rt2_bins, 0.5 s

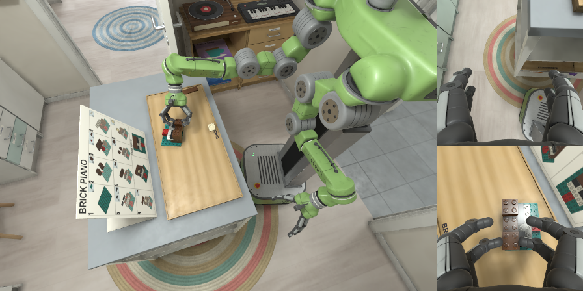R 617 20 85, 5 55 -83, 100 -9 1, 51, tips 18 -34 135, 18 33 135, -18 21 130, -18 -21 130. L 169 421 -10, 52 16 -84, 27 -96 -2, 126, tips 18 74 147, 18 -74 147, -18 -74 147, -18 74 147. Base. Camera 451 547 835, -2 -48 -88, -100 4 1

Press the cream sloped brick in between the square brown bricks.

0 128 128 136 128 128 128 142 128 128 128 128 128 128 128 137 131 128 117 131 128 128 128 128 128 128 0 128 128 128 128 128 128 128 128 128 128 128 128 128 128 128
